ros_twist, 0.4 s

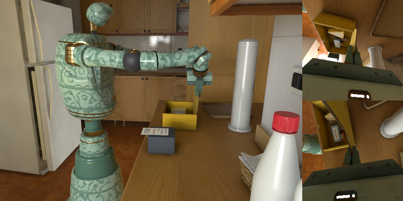R 630 -186 203, 0 47 -88, 100 1 1, 2. L 628 132 200, 0 -47 -88, 100 0 1, 2. Base. Camera 550 -1293 451, -13 96 -25, 99 14 0

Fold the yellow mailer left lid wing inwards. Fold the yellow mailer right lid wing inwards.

right_twist: {linear: {x: -0.004, y: 0.000, z: -0.003}, angular: {x: 0.00, y: 0.00, z: -0.13}}
right_gripper: {position: 0.002}
left_twist: {linear: {x: -0.002, y: -0.001, z: 0.000}, angular: {x: 0.00, y: 0.00, z: 0.15}}
left_gripper: {position: 0.003}
cmd_vel: {linear: {x: 0.000, y: 0.000}, angular: {z: 0.000}}
